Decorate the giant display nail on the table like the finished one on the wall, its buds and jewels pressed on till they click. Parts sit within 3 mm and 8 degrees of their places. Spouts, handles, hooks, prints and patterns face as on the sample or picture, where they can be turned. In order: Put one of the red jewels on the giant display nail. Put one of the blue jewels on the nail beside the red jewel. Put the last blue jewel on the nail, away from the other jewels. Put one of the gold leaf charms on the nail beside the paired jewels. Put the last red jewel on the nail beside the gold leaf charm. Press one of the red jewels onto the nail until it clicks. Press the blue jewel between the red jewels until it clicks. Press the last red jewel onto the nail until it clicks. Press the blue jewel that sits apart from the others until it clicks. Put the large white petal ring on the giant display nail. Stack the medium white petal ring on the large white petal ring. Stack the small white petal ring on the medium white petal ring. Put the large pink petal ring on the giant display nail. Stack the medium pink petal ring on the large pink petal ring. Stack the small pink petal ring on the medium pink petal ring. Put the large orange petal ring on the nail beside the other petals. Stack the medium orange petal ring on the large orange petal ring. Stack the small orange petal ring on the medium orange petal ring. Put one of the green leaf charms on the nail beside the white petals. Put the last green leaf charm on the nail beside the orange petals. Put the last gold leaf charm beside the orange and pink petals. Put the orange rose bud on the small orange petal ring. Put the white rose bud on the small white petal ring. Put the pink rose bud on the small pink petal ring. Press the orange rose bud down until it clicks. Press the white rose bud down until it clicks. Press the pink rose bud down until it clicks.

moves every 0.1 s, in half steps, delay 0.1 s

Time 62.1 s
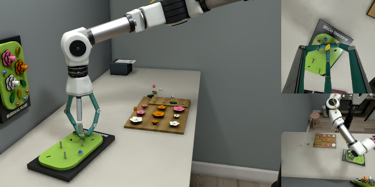C520 R454607449500600500590500457016t500485699i512506699m488506699e531511487

Rt500504499i496496498m503498499
Rt500501500i500500501m500500501
Rt500499500i501500500m499500500
Rt500498500i501501500m499500500
R502498498t500498499i502501499m498501499
Rt500499500
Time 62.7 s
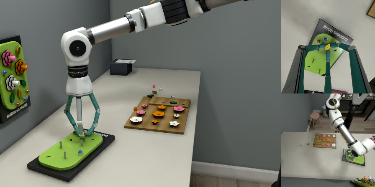C520 R454607449500600500590500457019t500483700i514508699m486507699e531511487

Rt500499500
hold
R502488498t500499500i501501501m499501501
R504472499
R515454516
R536444542502498500500
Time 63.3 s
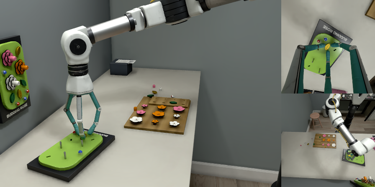C520 R454605449500600500590500457025t500481699i516509700m484509699e531510488

R558448572
R578462594500496500500
R586478604
R589490609498496500500
R591498610500496498500
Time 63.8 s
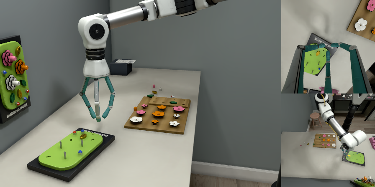C520 R467597465499600500591501458025t500481699i516509700m484509700e542505504

R591500610500496498500
R591500610500496498500e595484573
R589500609500496498500
R589500609500496500500
R589500609500496500500
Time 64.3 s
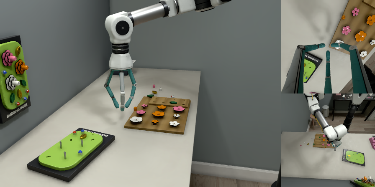C520 R485598488500600500592500461025t500481699i516509700m484509700e562502521

R591500610500496500500
R589500609500496500500
R589502609500496498500
R591502610500496498500
R591500610500496498500
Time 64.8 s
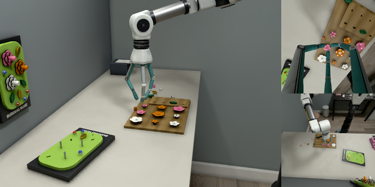C520 R503599510500600500593500464025t500481699i516509700m484509700e584499531

R591500611500496500500
R591500611500496500500
R589502611500496500500
R589502609502496500500
R589504609502496500500
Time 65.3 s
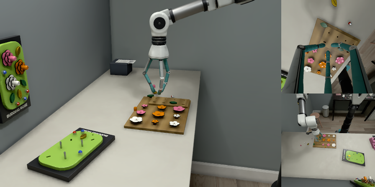C520 R523600536500600499594500467025t500481699i516509700m484509700e607495536

R585508602502496500500
R576514592
R560520572
R542524550500498500500
R525520528
